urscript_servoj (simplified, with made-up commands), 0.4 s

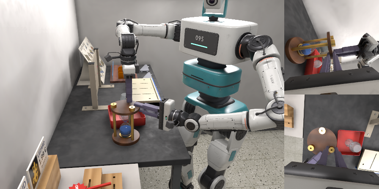R joints 95 23 -92 89 -85 90 92, 482 -81 183, 0 0 -100, -45 -89 0, 24. L joints 51 46 -90 105 -126 -19 91, 472 -27 161, 42 -91 0, 0 0 100, 10. Torso joints 389. Base. Camera 977 748 645, -51 -75 -42, -83 56 0
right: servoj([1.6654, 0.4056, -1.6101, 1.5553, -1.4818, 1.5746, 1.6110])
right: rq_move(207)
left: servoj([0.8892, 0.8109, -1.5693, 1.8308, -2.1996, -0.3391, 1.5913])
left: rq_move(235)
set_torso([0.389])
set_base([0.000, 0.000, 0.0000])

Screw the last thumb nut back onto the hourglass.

right: servoj([1.6529, 0.4061, -1.5908, 1.5576, -1.4956, 1.5886, 1.5281])
right: rq_move(254)
left: servoj([0.8717, 0.8098, -1.5543, 1.8327, -2.1936, -0.3411, 1.5729])
left: rq_move(252)
set_base([0.000, 0.000, -0.0002])
